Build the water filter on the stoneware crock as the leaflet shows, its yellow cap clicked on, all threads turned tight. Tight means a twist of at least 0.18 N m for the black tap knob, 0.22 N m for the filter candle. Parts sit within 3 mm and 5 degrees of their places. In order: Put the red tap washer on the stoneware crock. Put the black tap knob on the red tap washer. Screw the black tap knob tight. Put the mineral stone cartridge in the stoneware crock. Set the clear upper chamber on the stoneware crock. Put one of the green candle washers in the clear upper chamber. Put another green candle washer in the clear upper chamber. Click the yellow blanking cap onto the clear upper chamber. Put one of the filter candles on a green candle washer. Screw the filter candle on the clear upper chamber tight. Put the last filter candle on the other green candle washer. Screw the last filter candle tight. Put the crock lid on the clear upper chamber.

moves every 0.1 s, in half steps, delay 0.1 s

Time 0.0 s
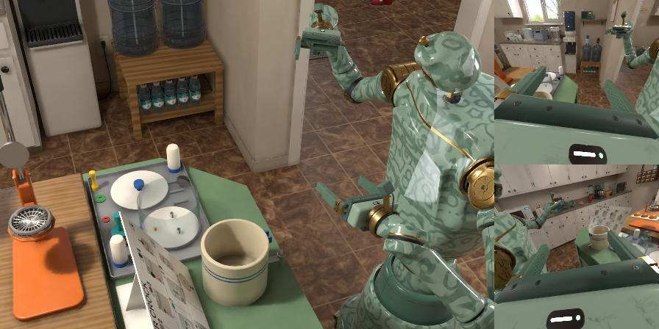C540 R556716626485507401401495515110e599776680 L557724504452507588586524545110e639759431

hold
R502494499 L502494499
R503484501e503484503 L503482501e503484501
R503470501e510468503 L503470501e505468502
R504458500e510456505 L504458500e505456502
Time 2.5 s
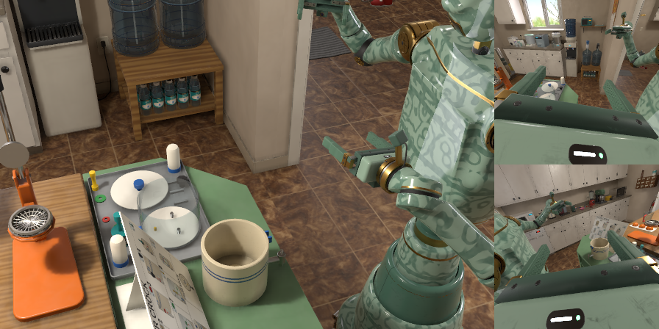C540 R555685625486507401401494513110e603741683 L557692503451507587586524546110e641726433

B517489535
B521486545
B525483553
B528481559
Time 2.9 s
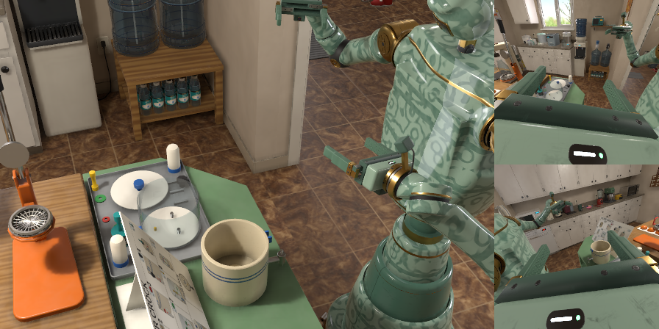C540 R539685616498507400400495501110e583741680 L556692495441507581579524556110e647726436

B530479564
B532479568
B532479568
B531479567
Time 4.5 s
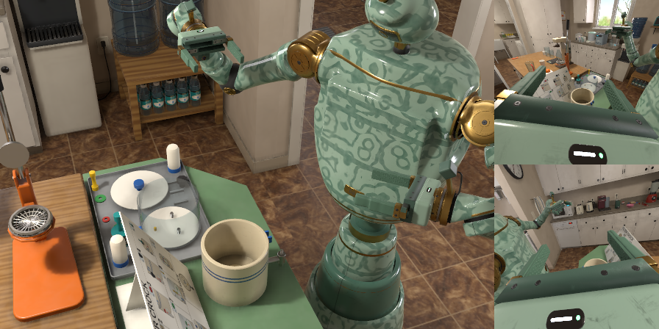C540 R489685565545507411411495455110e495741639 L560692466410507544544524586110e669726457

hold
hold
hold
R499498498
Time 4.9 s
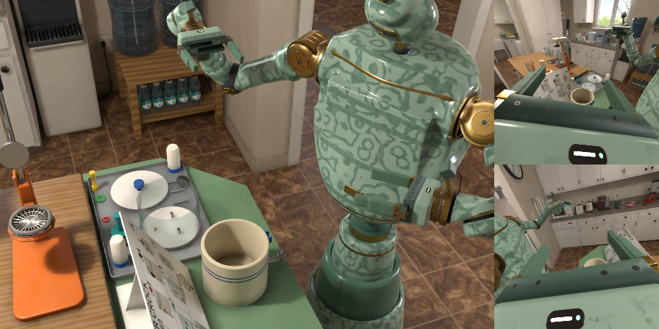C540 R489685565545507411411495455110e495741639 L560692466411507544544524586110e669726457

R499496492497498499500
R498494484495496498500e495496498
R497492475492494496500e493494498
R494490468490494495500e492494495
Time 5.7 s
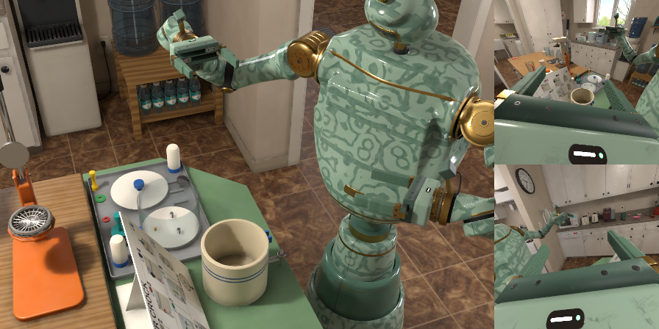C540 R486681553551492414414495449110e491738637 L560692466410507544544524586110e669726457

R472500431486504480500e486486490
R464510426489508476500e484486491
R455522421493514475500e484484491
R445540416498522473500e486482492
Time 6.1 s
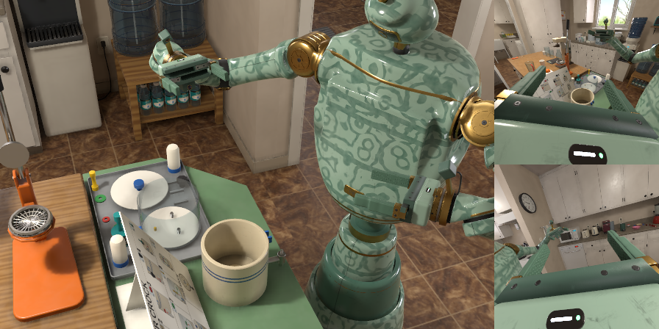C540 R480682537546477414412504452110e487735635 L560692466410507544544524586110e669726457

R435562418505528473500e488480496
R426586423511534472500e487480499
R418612430520540473500e487478499
R411632444529546476500e487476500
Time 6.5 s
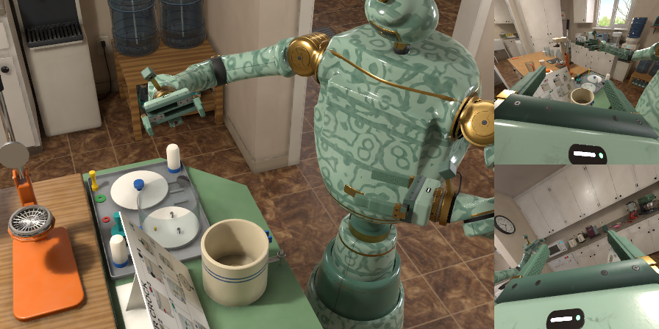C540 R465698518521474406407525472110e484731633 L560692466410507544544524586110e669726457

R406630467532552477500e488470502
R405606491529554481500e487464505
R404584512530554482500
R409576530532554484500
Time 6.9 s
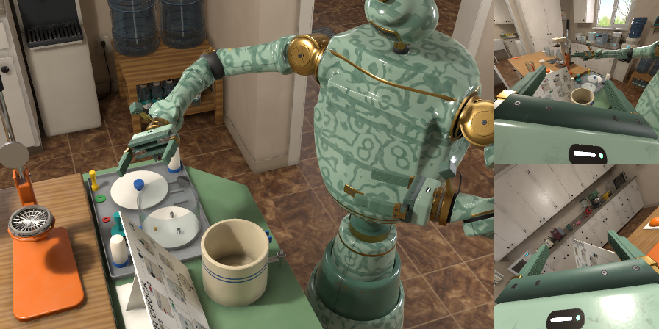C540 R444723512482495402410542514110e481725633 L560692466410507544544524586110e669726457

R415576547535554485500e490462508
R425582562539552485500
R437586577542548486500
R446582591542546486500
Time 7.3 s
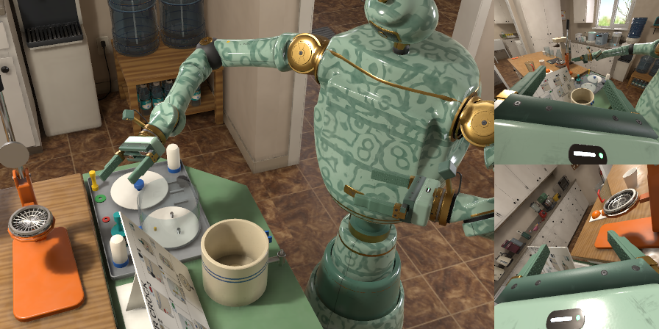C540 R426741522448525418430541558110e479717635 L560692466410507544544524586110e669726457

R459576596542542486500
R471568599543536488500e499474509
R481560597541532489500e498474505
R488550592536528489500
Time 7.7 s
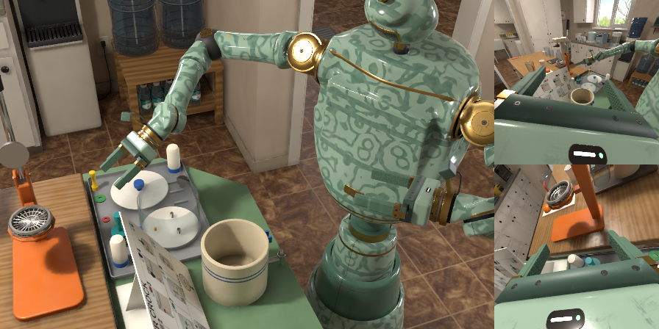C540 R418758543431552449454523586110e479711637 L560692466410507544544524586110e669726457

R494540581533524490500
R500530568529518491500
R501522555522514492500
R502514540515510494500
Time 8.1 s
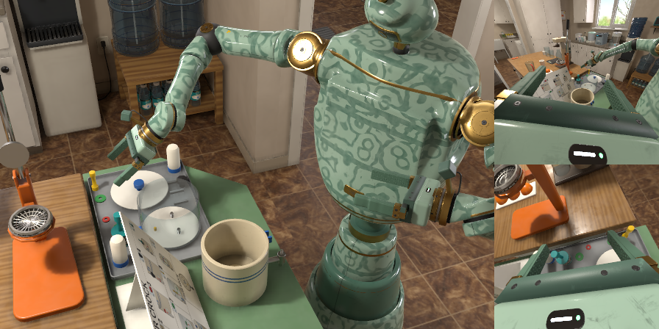C540 R416766560429565474469505595110e479708639 L560692466411507544544524586110e669726457

R503508525507506497500
R502504510504504499500
R501500502
hold
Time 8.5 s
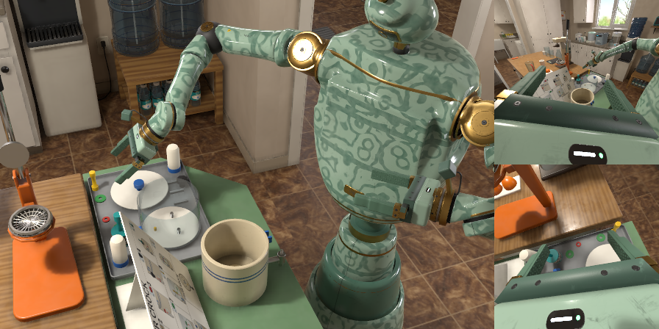C540 R417768565430568481473500596110e480707640 L560692466411507544544524586110e669726457

hold
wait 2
R492524495502500493485 L515512507499496485500
R481550488504500488460 L533524513499490468500
R473572485504500483475e486538456 L548532520498486456500
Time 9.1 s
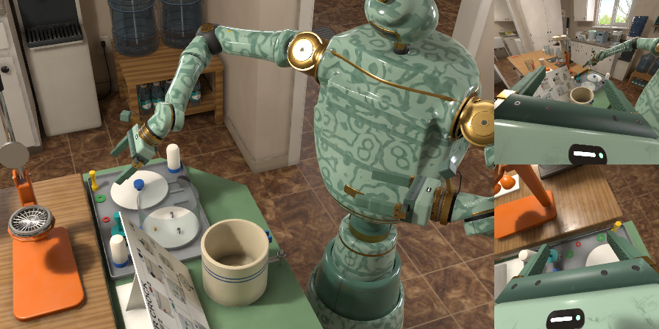C540 R416770564431570481474500596094e479709639 L561693466410511543544522587110e671724457

R468586484504502477474 L558540523497486446500
R465592481506502476500 L562544524495484442500
R467590480506500476488 L562542522496484444500
R475572484504500482500 L554532518498488454500
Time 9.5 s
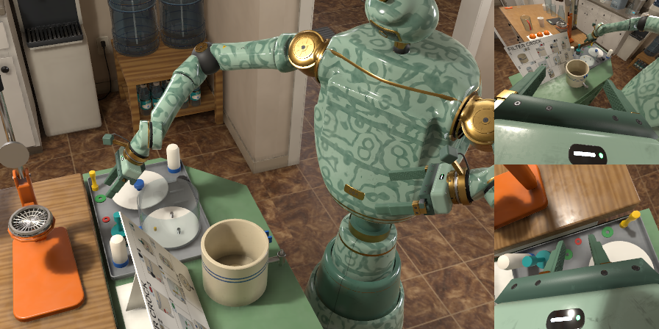C540 R409789560443581485474500597043e476719626 L573701471417546532540508591110e684707460

R483550489504502488500 L539522513496492467500
R492526496 L522512507497496482500
hold
R499500503500500500500 L501500502
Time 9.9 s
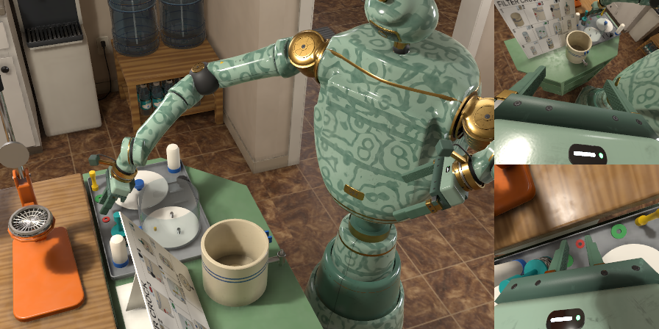C540 R404801557451586487475500597031e476726615 L582707474430566525534500594110e686702460

hold
hold
R500522500
R498546501
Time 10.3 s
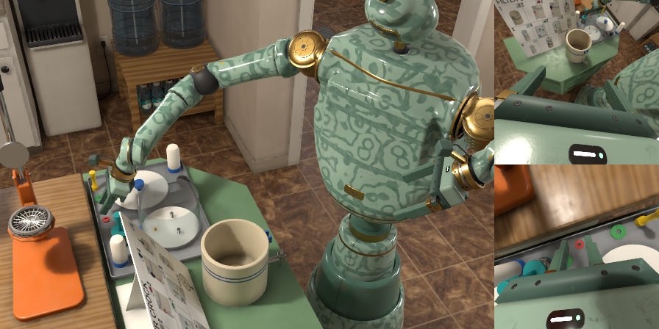C540 R404801557451587487475500597031e476726615 L582707474430567525534500594110e686702460

R498546501
R500534500
R500522500
R501514502
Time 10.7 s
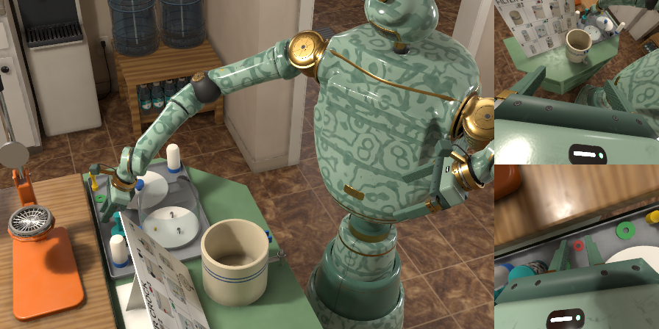C540 R404810557452587487475500597031e477731611 L582707474430567525535500594110e686702460

hold
hold
hold
R500500500500500500469
hold
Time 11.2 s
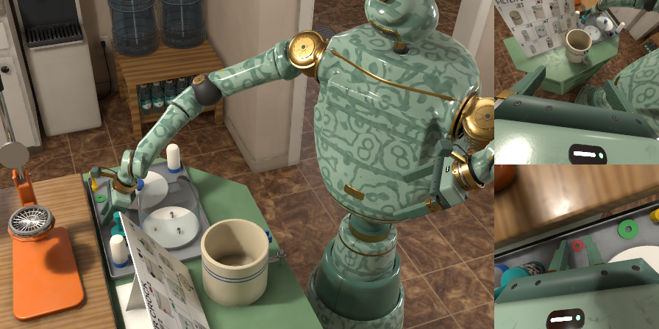C540 R404812557452587487475500597031e477732610 L582707474430567525535500594110e686702460

hold
R500500500
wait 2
R500476500
R502448499499498498500
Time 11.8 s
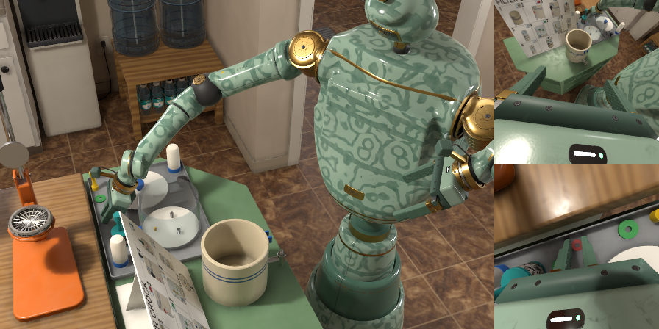C540 R404812557451587487475500597019e477732610 L582707474430567526535500594110e686702460

R502420499501492497500
R502402499500488496500
R502392499502486495500
R501390497502484495500
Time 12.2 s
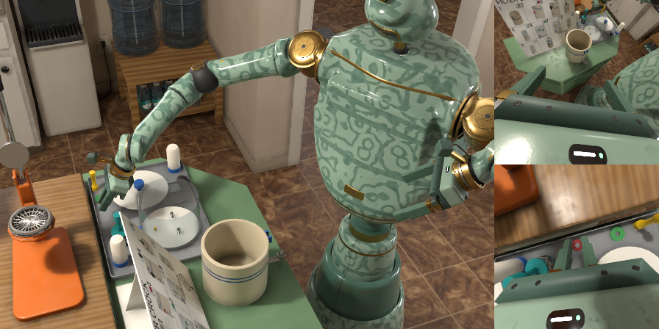C540 R404795557453587485470500595019e475724617 L582707474430567526535500594110e686702460

R501390497502484495500
R501390497500484496500
R502390499500484496500
R502390499500484496500
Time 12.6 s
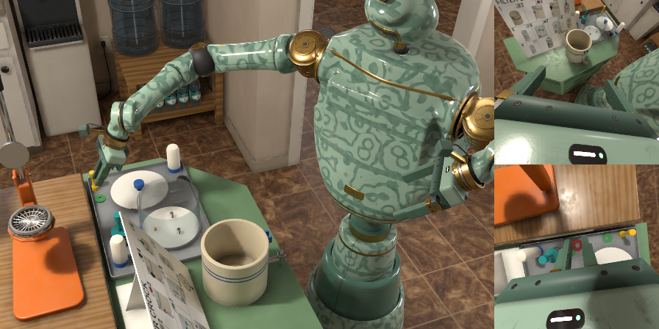C540 R404771557457588481458499591019e474714623 L582707474430567526535500594110e686702460

R503390497500486496500
R505390496501484497500
R515392494501482497500
R531402491500478496500
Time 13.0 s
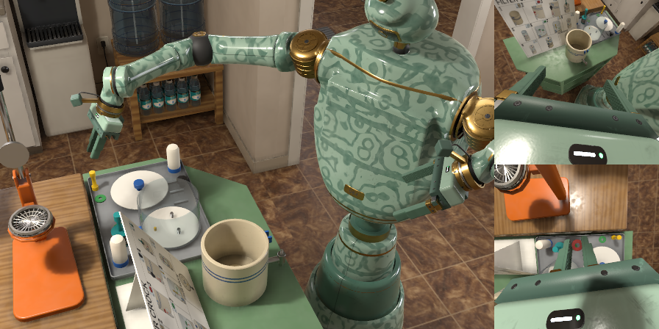C540 R405747556461589477448499585019e473707624 L582707474430567526535500594110e686702460

R561436481500476496500
R588474473501476497500
R598510472501478497500
R599536473499480496500
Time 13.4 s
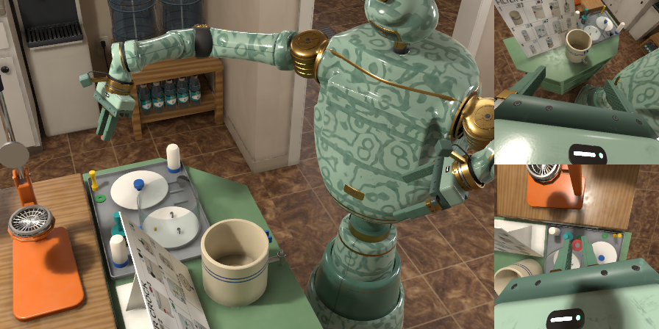C540 R418733553467590472434499575019e473703628 L582707474430567526535500594110e686702460

R598548472499482496500
R598550472499482498500
R599552473499484498500
R599552473499484498500
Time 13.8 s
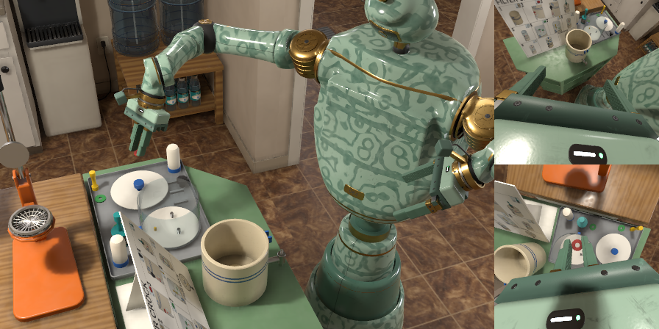C540 R439742547471590467424500565019e476703634 L582707474430567526535500594110e686702460

R596550472499482498500
R596552472499484498500
R596550472497484499500e496514489
R597550474497484499500
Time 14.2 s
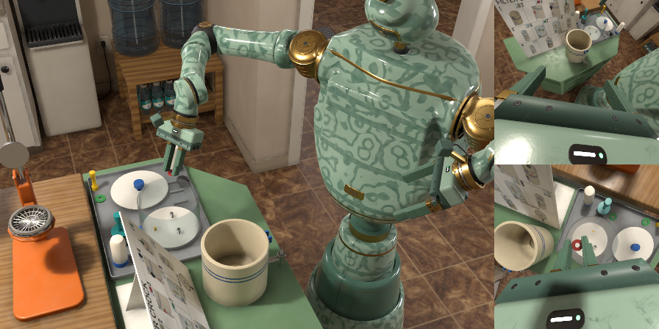C540 R461753541476590464417500556019e476706634 L582707474430567526535500594110e686702460

R597548474497484499500
R597550474498484501500
R595550475498484501500
R595550473498482501500
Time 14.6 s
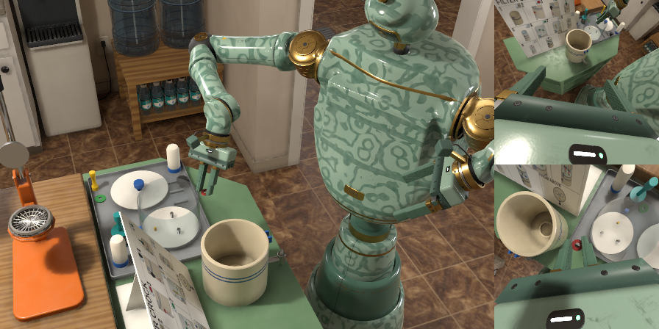C540 R482764536481589460411501545019e475712628 L582707474430567525535500594110e685702460

R597550474498484501500
R597550474498484501500
R595548475496484501500
R597548474496484501500
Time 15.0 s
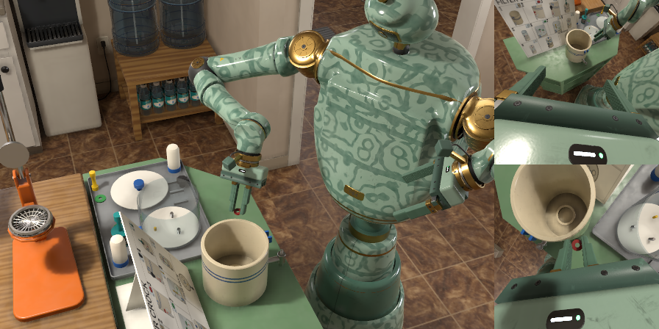C540 R504775530485589456406501534019e476725617 L582707474430567525535500594110e685702460

R597548474496484501500
R593548476496484501500
R577538482498488501500
R553526488498492501500
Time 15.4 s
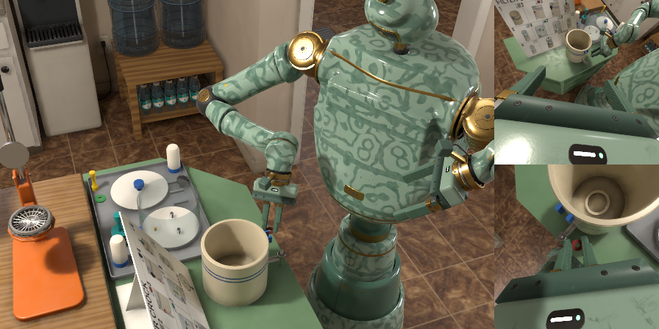C540 R525786524490587452402501522019e482741605 L582707474430567525535500594110e685702460

R528514494
R508504499500498500500
hold
hold
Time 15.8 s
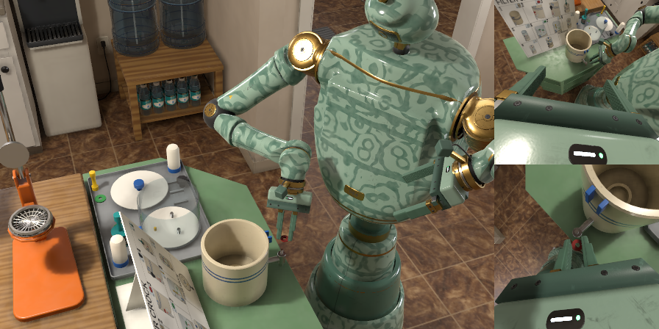C540 R532790522491587451402501518019e486746601 L582707474430567525535500594110e685702460

R494500483
R489504466498500501500
R492508467
R496508478
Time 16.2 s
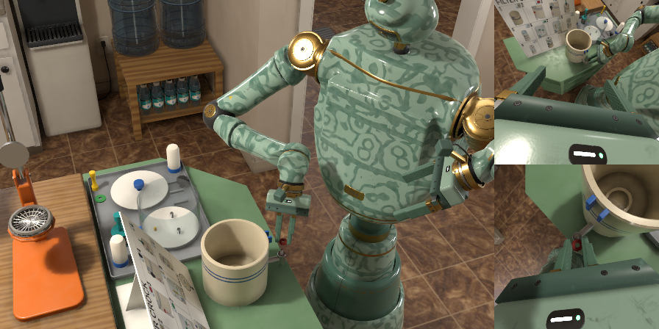C540 R531790518491587451402500518019e486746598 L582707474430567525535500594110e686702460

R498504490
R499500498
hold
hold
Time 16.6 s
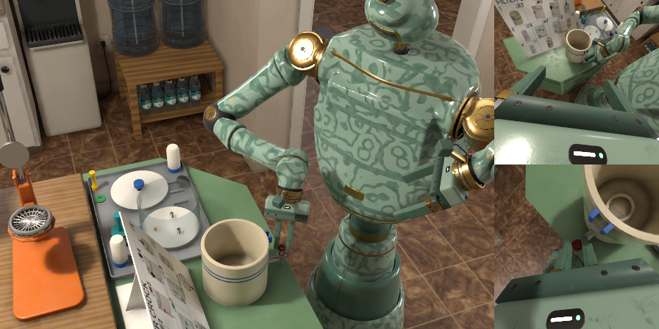C540 R530791515491586450402500518019e486747596 L582707474430567525535500594110e685702460

hold
R501504502
R501510502501500502500
R501512502
R503510501
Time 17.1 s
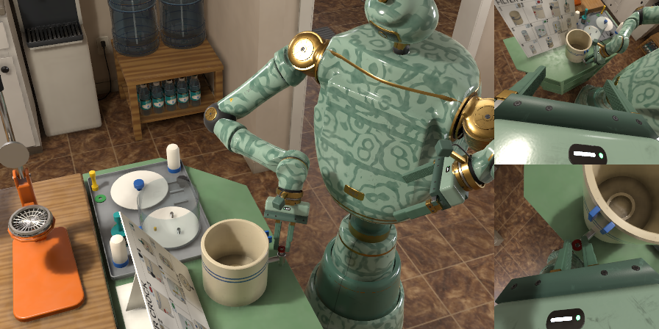C540 R530793515490586451402500518019e487747597 L582707474430567525535500594110e686702460

R501510502
R500510500
R500510500
R500508500
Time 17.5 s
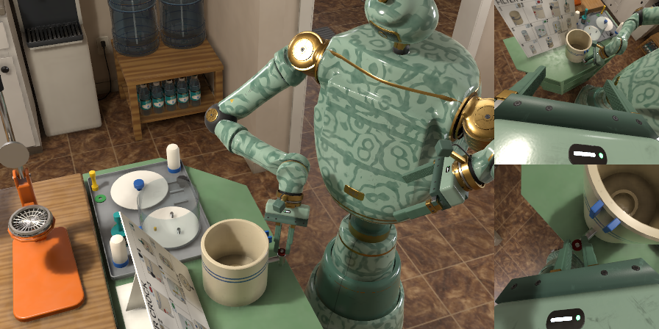C540 R531795515490586451402500518019e487748597 L582707474430567525535500594110e685702460

R500508500
R501508502
R501508502
R500500500
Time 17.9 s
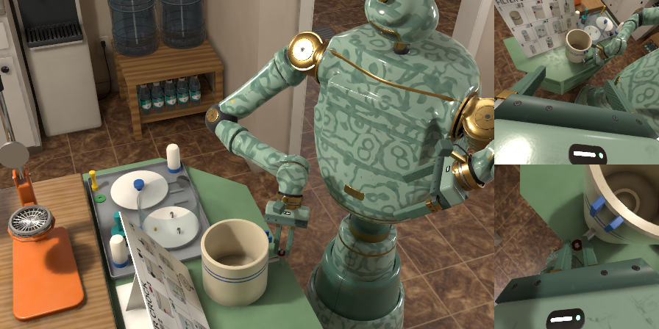C540 R531796515490586450402499518019e488748597 L582707474430567525535500594110e685702460

hold
R500500500
hold
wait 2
R501500502500500500512
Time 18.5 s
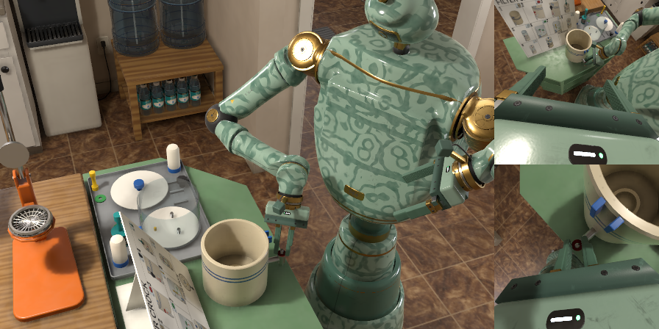C540 R531796515490586451402500518019e487748597 L582707474430567525535500594110e686702460

hold
hold
R500498500
hold
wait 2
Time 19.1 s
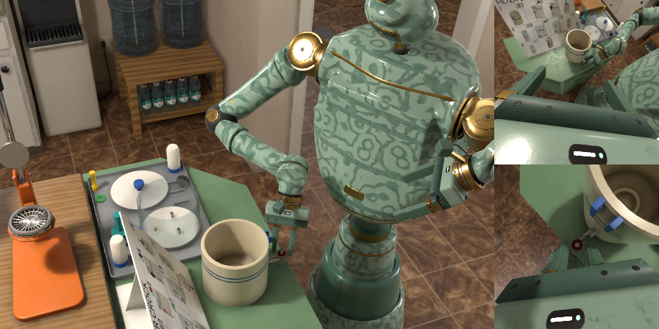C540 R531796516490586451402500518031e487748597 L582707474430567526535500594110e685702460

R499480509
R494462519501502497500
R473472542506510493500
R447490565510518488504
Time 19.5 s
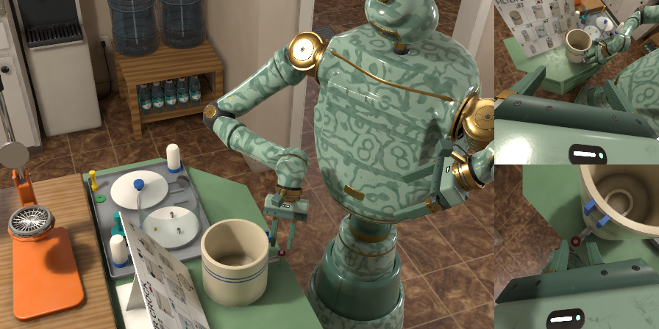C540 R529791519491587451402501520031e486746598 L582707474430567526535500594110e685702460

R434502574511522485500
R430506575512524487500
R430506575512524487500
R431506577512524487504
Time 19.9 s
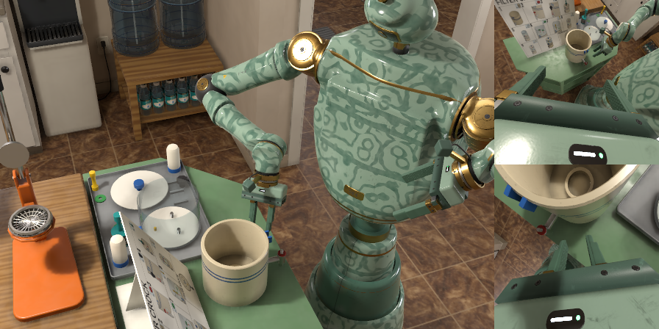C540 R515792535493592461407508536035e480735615 L582707474430567526535500594110e686702460

R431506577513526489500
R431506577513526489500
R430506575513526489500
R430506575512524491504
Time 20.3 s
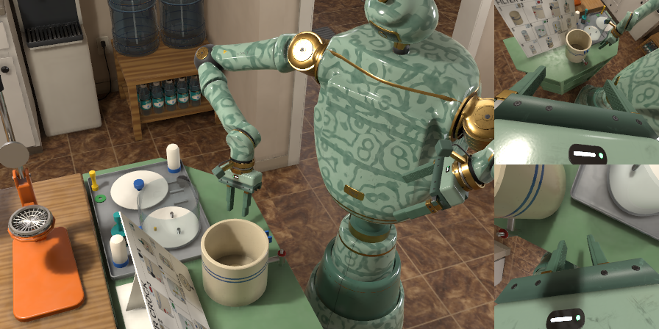C540 R499794552495596471417512555039e479721631 L582707474430567526535500594110e686702460

R431506577512524493500
R431504577514526493500
R432504575514526491500
R432504575512526493504
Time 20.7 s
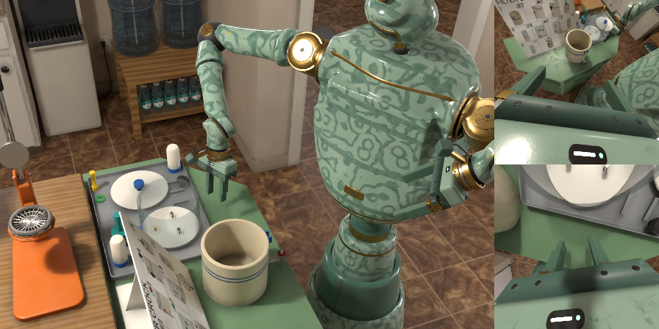C540 R484795568497598481430511571043e481708642 L582707474430567526535500594110e686702460

R431504577513526495500
R431506577515526494500
R431506577515526494500
R434504574514524497503
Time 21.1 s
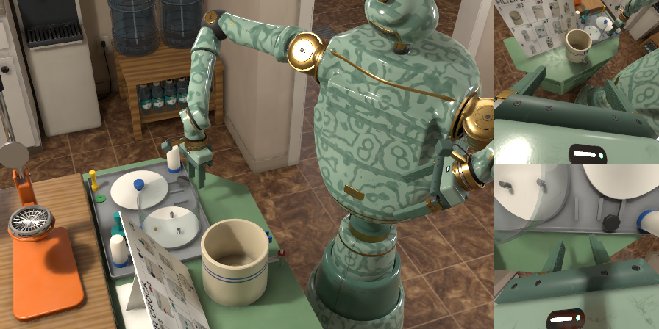C540 R468797585499600492446506584047e483700647 L582707474430567525535500594110e686702460

R447502558510520498500
R462502542508514499500
R481500522504508500500
hold
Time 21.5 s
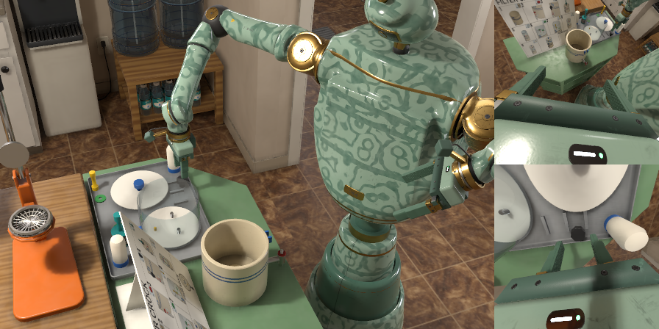C540 R458798596501600499458501591050e484698648 L582707474430567525535500594110e686702460

R501500502
hold
R500502500
R504520499
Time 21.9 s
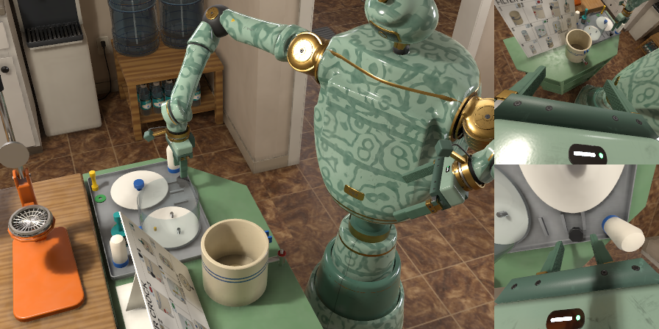C540 R457798597500600499459501591050e484698648 L582707474430567525535500594110e686702460

R506538500502498499500
R504542500
R503538501
R502530499
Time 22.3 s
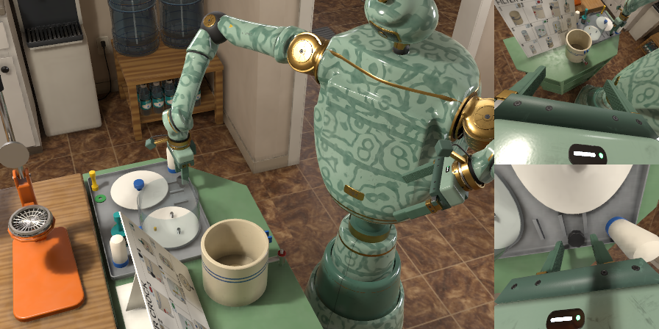C540 R458806597501600500458500591050e483702646 L582707474430567525535500594110e686702460

R501518502501500502500
R500508500
R500502500
hold
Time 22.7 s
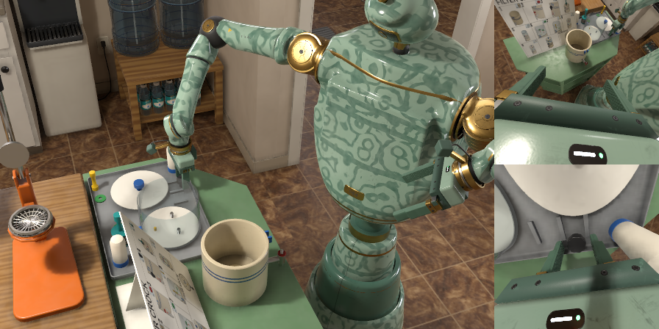C540 R458809597500600500458500591050e482705645 L582707474430567525535500594110e685702460

R500500500500500500460
R500500500500500500460
R500498500500500500461
hold
hold
